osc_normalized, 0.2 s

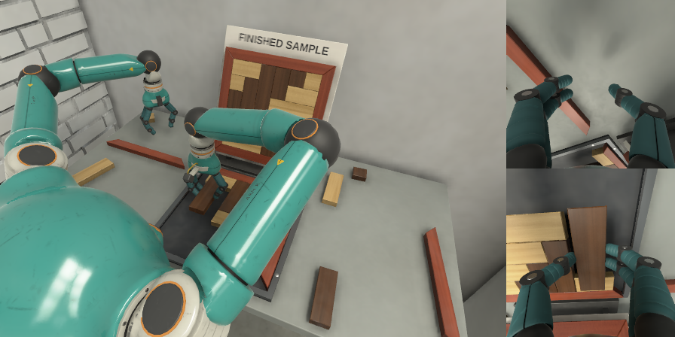R 385 55 62, 1 1 -100, -30 95 1, 39, tips 0 -29 145, 12 28 147, -12 28 146. L 506 413 66, -2 -1 -100, 96 -28 -2, 53, tips 0 36 145, 12 -34 147, -12 -34 147. Base. Camera -3 -403 680, 59 45 -66, 63 -78 3

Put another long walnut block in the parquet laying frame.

[-0.003, 0.017, -0.014, 0.000, 0.000, 0.000, 0.61, 0.000, 0.000, 0.000, 0.000, 0.000, 0.000, 0.000, 0.000, 0.000, 0.096, 0.345, -0.004, -0.007, -0.006, -0.101, 0.16, 0.000, 0.000, 0.000, 0.000, 0.000, 0.000, 0.000, 0.000, 0.000, 0.000, 0.000, 0.000]
